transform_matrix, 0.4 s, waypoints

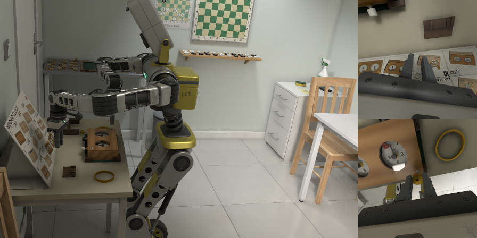R 245 -106 106, 0 0 -100, 0 -100 0, 23. L 484 146 102, 0 0 -100, 34 94 0, 19. Base. Camera 379 1680 854, -24 -90 -37, -97 21 11
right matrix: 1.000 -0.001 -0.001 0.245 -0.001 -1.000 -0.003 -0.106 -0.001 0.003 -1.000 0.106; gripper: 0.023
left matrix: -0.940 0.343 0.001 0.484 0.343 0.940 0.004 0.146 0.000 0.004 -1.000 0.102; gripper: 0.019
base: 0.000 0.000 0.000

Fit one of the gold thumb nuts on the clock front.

right matrix: 1.000 -0.002 0.000 0.246 -0.002 -1.000 -0.001 -0.107 0.000 0.001 -1.000 0.081; gripper: 0.000
left matrix: -0.940 0.342 0.001 0.484 0.342 0.940 0.004 0.146 0.000 0.004 -1.000 0.102
